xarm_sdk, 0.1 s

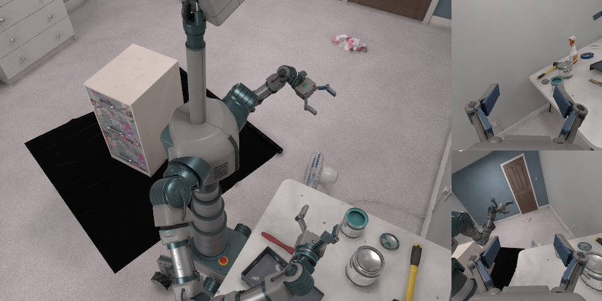R 455 -65 402, -3 100 -7, 95 1 -30, 96. L 301 442 365, 93 -37 -7, -37 -85 -38, 96. Base. Camera 477 -688 1399, -31 55 -77, 88 48 -1
right.set_servo_cartesian([454.5, -64.9, 402.3, -103.6, -72.1, 15.0])
right.set_gripper_position(850)
left.set_servo_cartesian([301.2, 441.7, 364.5, -100.0, -67.2, -102.6])
left.set_gripper_position(850)
base.move(0.0, 0.0, 0.0)

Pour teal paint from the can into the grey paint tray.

right.set_servo_cartesian([454.1, -64.7, 402.7, -103.6, -72.2, 15.0])
left.set_servo_cartesian([300.9, 442.1, 364.7, -99.9, -67.2, -102.7])
base.move(-1.6, -0.5, -0.1)
